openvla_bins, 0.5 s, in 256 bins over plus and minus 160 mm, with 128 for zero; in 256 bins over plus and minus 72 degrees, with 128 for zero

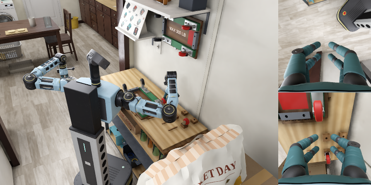R 241 60 1630, 8 79 61, 88 -34 33, 30, tips 18 -23 131, 19 23 131, -19 23 131, -19 -23 131. L -621 -93 1834, -1 83 56, 29 54 -79, 19, tips 18 17 131, 19 -18 131, -19 -18 131, -19 17 131. Base. Camera 1129, 1 -82 -57

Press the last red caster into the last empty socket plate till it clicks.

184 188 75 125 125 134 69 128 128 128 128 128 128 128 128 128 128 128 128 128 128 127 128 128 128 42 128 128 128 128 128 128 128 128 128 128 128 128 128 128 128
